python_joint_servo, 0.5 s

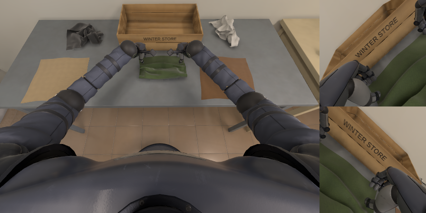R joints 44 21 -49 77 19 -57 36, 679 -118 30, 14 2 -99, 98 13 15, 27, tips 15 26 125, 21 68 125, 4 68 125, -13 69 122, -28 70 109. L joints 45 20 -52 77 19 -57 39, 678 100 31, 15 -2 -99, -98 14 -15, 26, tips 15 -26 125, 21 -67 126, 4 -67 126, -13 -68 122, -28 -70 109. Torso joints 709. Base. Head 0 66. Camera 110 0 597, 41 0 -91, 0 -100 0
right.servo_j([0.763, 0.364, -0.856, 1.345, 0.329, -0.998, 0.633])
right.gripper.move(0.027)
right.move_thumb(0.015, 0.026, 0.125)
right.move_index(0.021, 0.068, 0.125)
right.move_middle(0.004, 0.068, 0.125)
right.move_ring(-0.013, 0.069, 0.122)
right.move_little(-0.028, 0.070, 0.109)
left.servo_j([0.789, 0.349, -0.908, 1.339, 0.324, -0.999, 0.673])
left.gripper.move(0.026)
left.move_thumb(0.015, -0.026, 0.125)
left.move_index(0.021, -0.067, 0.126)
left.move_middle(0.004, -0.067, 0.126)
left.move_ring(-0.013, -0.068, 0.122)
left.move_little(-0.028, -0.070, 0.109)
torso.move(0.709)
base.move(0.000, 0.000, 0.000)
head.move(0.001, 1.150)

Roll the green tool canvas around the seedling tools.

right.servo_j([0.816, 0.333, -0.856, 1.267, 0.406, -1.043, 0.577])
right.gripper.move(0.047)
right.move_thumb(0.015, 0.017, 0.124)
right.move_index(0.021, 0.077, 0.125)
right.move_middle(0.004, 0.077, 0.125)
right.move_ring(-0.013, 0.078, 0.122)
right.move_little(-0.028, 0.080, 0.109)
left.servo_j([0.841, 0.315, -0.908, 1.261, 0.401, -1.041, 0.616])
left.gripper.move(0.046)
left.move_thumb(0.015, -0.017, 0.125)
left.move_index(0.021, -0.076, 0.126)
left.move_middle(0.004, -0.076, 0.126)
left.move_ring(-0.013, -0.077, 0.122)
left.move_little(-0.028, -0.079, 0.109)
